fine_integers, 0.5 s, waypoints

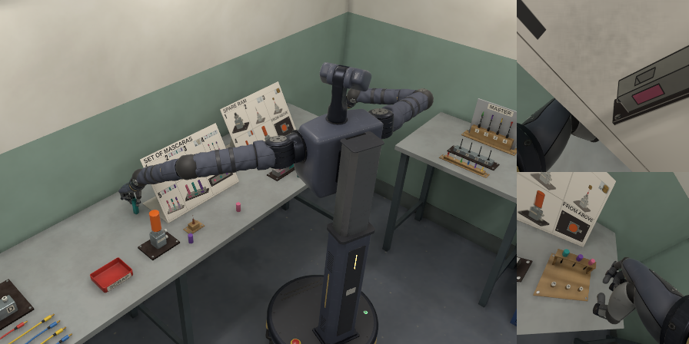R 537 -361 173, 0 0 -100, 100 0 0, 11, tips 18 29 106, 18 65 108, 6 43 74, -10 40 66, -22 39 60. L 510 690 61, 1 0 -100, -93 -37 0, 18, tips 15 -30 124, 24 -63 125, 6 -62 125, -10 -40 66, -22 -39 59. Base. Camera -1287 996 1494, 72 -36 -59, -45 -89 0
53746,-36148,17335,22216,22163,-24,1068,1754,2868,10622,1780,6529,10811,607,4344,7437,-972,4017,6609,-2167,3867,5968,50954,68994,6102,-25985,17654,-96,1756,1520,-2999,12437,2388,-6278,12540,600,-6231,12542,-989,-3991,6604,-2152,-3930,5947,0,0,0

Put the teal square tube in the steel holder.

53751,-36153,17328,22217,22164,-24,1068,1809,2887,10695,1776,6542,10817,603,4279,7391,-971,4030,6573,-2149,3864,5967,50819,68859,7737,-25990,17654,-94,0,1701,-5012,11712,2252,-5281,12173,521,-5222,12063,-985,-4024,6099,-1999,-3932,5496,1,1,6
